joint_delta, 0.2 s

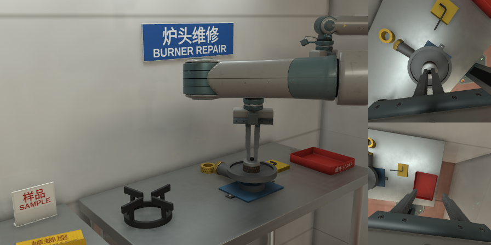R joints 108 48 -99 105 -77 91 -124, 586 -279 289, 0 0 -100, 0 -100 0, 84. L joints 88 36 -98 111 -94 82 -152, 555 151 121, 0 0 -100, -73 -68 0, 12. Torso joints 728. Base. Camera -298 1096 559, 77 -59 -24, -61 -79 -2

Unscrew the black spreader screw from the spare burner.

L491501512501494508822488 B500500500
